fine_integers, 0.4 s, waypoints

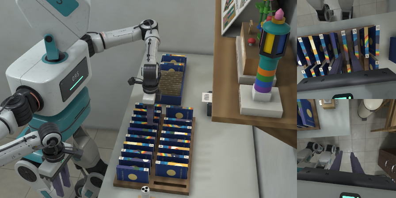R 269 -350 181, 0 0 -100, 0 -100 0, 32. L 403 156 122, 0 0 -100, -21 98 0, 32. Base. Camera 841 -971 1191, -29 73 -62, 93 36 -1
26949,-34964,18096,31412,-14,2,3209,40326,15597,12232,-3270,31214,-55,3214,0,0,0

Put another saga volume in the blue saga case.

26951,-34971,18094,31412,-15,3,3209,40473,15663,9335,-3314,31204,-61,3214,-1,-7,0
